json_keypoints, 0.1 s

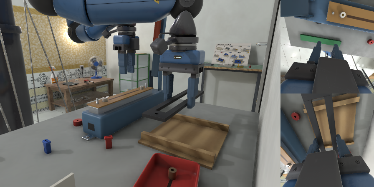R 606 -171 93, 0 0 -100, 93 -38 0, 51. L 410 36 137, 0 0 -100, -38 -93 0, 36. Base. Camera 601 -612 224, -20 95 -25, 98 21 1
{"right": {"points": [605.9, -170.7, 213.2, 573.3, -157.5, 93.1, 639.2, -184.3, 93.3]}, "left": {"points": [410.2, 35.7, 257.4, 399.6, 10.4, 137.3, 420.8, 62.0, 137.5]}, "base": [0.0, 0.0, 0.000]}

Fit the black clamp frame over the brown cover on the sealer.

{"right": {"points": [566.0, -153.6, 236.0, 536.5, -141.9, 116.0, 595.1, -165.7, 115.9]}, "left": {"points": [409.8, 35.5, 257.5, 399.3, 10.5, 137.4, 420.5, 62.1, 137.7]}, "base": [0.1, -0.1, 0.000]}
